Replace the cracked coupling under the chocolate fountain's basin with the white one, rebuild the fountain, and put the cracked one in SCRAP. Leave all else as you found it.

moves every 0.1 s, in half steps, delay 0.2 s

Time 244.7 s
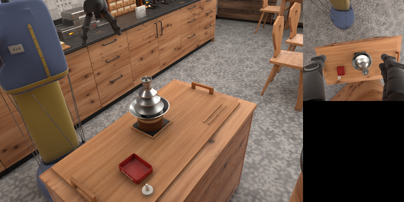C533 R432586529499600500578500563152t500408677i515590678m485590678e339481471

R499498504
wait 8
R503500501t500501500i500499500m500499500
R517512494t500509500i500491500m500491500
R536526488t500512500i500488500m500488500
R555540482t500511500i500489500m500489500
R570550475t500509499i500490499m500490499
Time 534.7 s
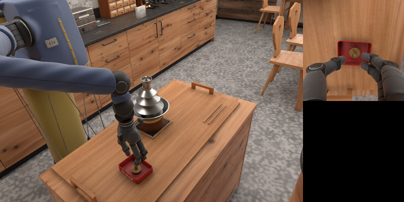C533 R464686429501600500572500430052t500462677i515536678m485536678e366561405

R473402494e468454498
R471406495e468452500
R472412499e471456501
R478432499e481454506
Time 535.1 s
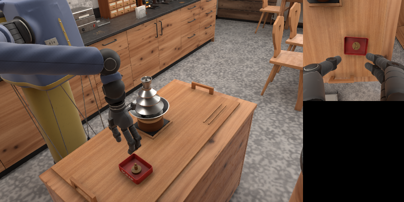C533 R458666428501600500572499430070t500453677i515545678m485545678e358550403

R485454499e491456509
R492474501e498476507
hold
hold
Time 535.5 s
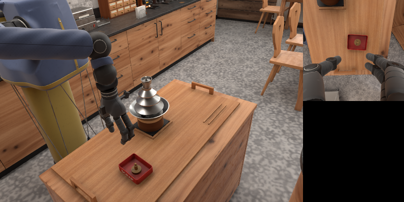C533 R454653427500600500572500430070t500453677i515545678m485545678e351539404

hold
hold
R499496504
hold
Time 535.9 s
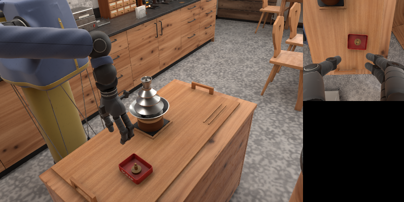C533 R454653427500600500572500430070t500453677i515545678m485545678e351538405

hold
hold
hold
hold
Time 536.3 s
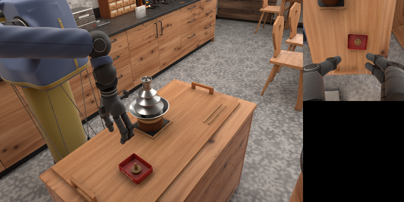C533 R454653427500600500572500430070t500453677i515545678m485545678e351538405

hold
hold
hold
hold
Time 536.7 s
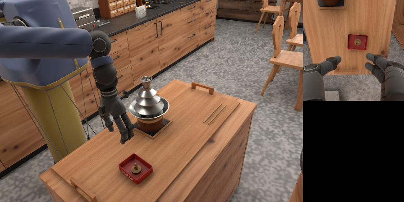C533 R454653427500600500572500430070t500453677i515545678m485545678e351538405

done
